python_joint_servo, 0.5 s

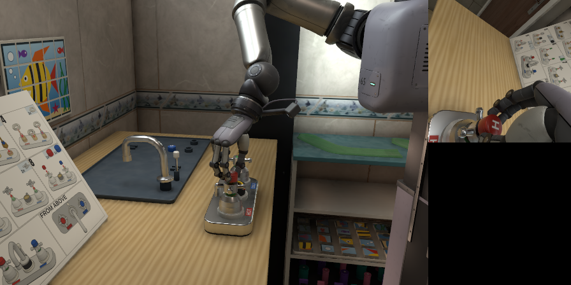R joints 116 20 47 122 43 37 -83, 420 66 112, -1 5 -100, 82 57 2, 19, tips 12 24 104, 20 54 105, 5 55 104, -9 36 47. Torso joints 825. Base. Camera 544 784 396, -12 -95 -29, -99 12 1
arm.servo_j([2.032, 0.346, 0.824, 2.130, 0.746, 0.647, -1.449])
arm.gripper.move(0.019)
arm.move_thumb(0.012, 0.024, 0.104)
arm.move_index(0.020, 0.054, 0.105)
arm.move_middle(0.005, 0.055, 0.104)
arm.move_ring(-0.009, 0.036, 0.047)
torso.move(0.825)
base.move(0.000, 0.000, 0.000)

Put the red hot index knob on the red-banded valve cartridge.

arm.servo_j([1.887, 0.049, 1.050, 1.955, 1.204, 1.473, -0.631])
arm.gripper.move(0.003)
arm.move_thumb(0.015, 0.041, 0.098)
arm.move_index(0.018, 0.042, 0.101)
arm.move_middle(0.005, 0.048, 0.102)
